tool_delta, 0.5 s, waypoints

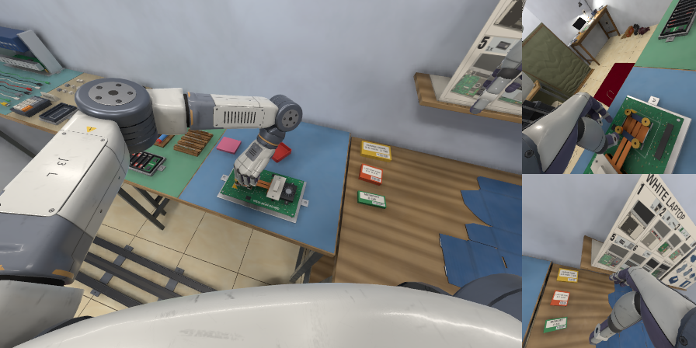R 416 196 326, 0 100 0, 73 0 69, 96, tips 15 -12 123, 21 106 124, 4 106 125, -13 107 122, -28 104 102. L -37 476 331, 0 100 0, 77 0 64, 11, tips 15 -28 125, 15 -65 125, 6 -44 75, -10 -41 66, -21 -39 59. Base. Head -5 54. Camera 562, 0 81 59, 100 0 0

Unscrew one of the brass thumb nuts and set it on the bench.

R500500500 L501500525500500500499i499500500m500500499l500500500 B500500500
